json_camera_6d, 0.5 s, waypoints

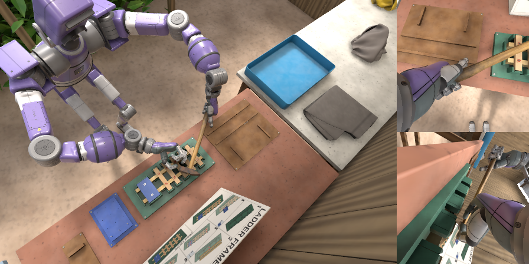R -71 141 928, 57 81 -16, 81 -51 29, 6, tips 17 32 106, 18 63 108, 6 43 74, -10 40 66. L 2 -77 1060, -72 38 58, -69 -52 -51, 0, tips 65 -97 78, 22 -38 62, 5 -41 52, -12 -41 47. Base. Camera 1770, 8 -42 -90
{"right": {"position": [-0.071, 0.141, 0.928], "rotation": [-0.155, 0.292, 0.944, 0.810, -0.509, 0.290], "gripper": 0.006, "thumb": [0.017, 0.032, 0.106], "index": [0.018, 0.063, 0.108], "middle": [0.006, 0.043, 0.074], "ring": [-0.010, 0.040, 0.066]}, "left": {"position": [0.002, -0.077, 1.060], "rotation": [-0.103, 0.768, -0.632, -0.685, -0.515, -0.515], "gripper": 0.000, "thumb": [0.065, -0.097, 0.078], "index": [0.022, -0.038, 0.062], "middle": [0.005, -0.041, 0.052], "ring": [-0.012, -0.041, 0.047]}, "base": [0.000, 0.000, 0.000]}

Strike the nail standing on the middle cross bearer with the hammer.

{"right": {"position": [-0.077, 0.174, 0.864], "rotation": [-0.274, 0.329, 0.904, 0.794, -0.453, 0.405], "gripper": 0.007, "thumb": [0.017, 0.031, 0.106], "index": [0.018, 0.063, 0.108], "middle": [0.006, 0.044, 0.074], "ring": [-0.010, 0.040, 0.065]}, "left": {"position": [0.002, -0.077, 1.060], "rotation": [-0.103, 0.767, -0.634, -0.687, -0.516, -0.512], "gripper": 0.000, "thumb": [0.064, -0.096, 0.080], "index": [0.022, -0.039, 0.058], "middle": [0.005, -0.045, 0.052], "ring": [-0.012, -0.042, 0.046]}, "base": [0.000, 0.000, 0.000]}
